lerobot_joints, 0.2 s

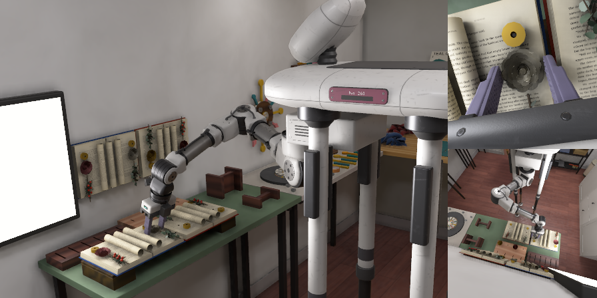R joints 28 106 -103 117 78 -71 -87, 698 204 85, 34 0 -94, 0 -100 0, 50. Torso joints 550. Base. Camera -456 1153 723, 64 -73 -25, -76 -65 -5
{"j1.pos": 28.2, "j2.pos": 106.0, "j3.pos": -103.2, "j4.pos": 117.5, "j5.pos": 77.6, "j6.pos": -71.1, "j7.pos": -87.0, "grip.pos": 45, "t1.pos": 549.7, "forward.pos": 0.0, "left.pos": 0.0, "turn_left.pos": 0.0}

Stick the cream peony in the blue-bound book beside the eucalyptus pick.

{"j1.pos": 29.0, "j2.pos": 107.6, "j3.pos": -100.0, "j4.pos": 116.0, "j5.pos": 81.2, "j6.pos": -72.6, "j7.pos": -90.0, "grip.pos": 45, "t1.pos": 549.8, "forward.pos": 0.1, "left.pos": 0.0, "turn_left.pos": 0.0}
